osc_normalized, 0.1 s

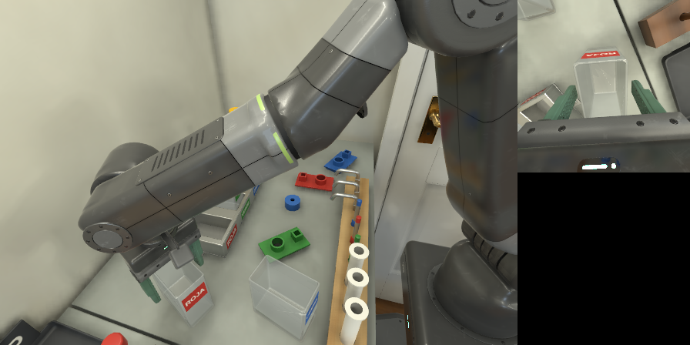R 595 176 87, 0 0 -100, 41 91 0, 82. Base. Camera 342 376 516, 29 -74 -61, -95 -32 -7

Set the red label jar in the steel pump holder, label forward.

[0.000, 0.000, 0.000, 0.000, 0.000, 0.000, 0.04, 0.000, 0.000, 0.000]
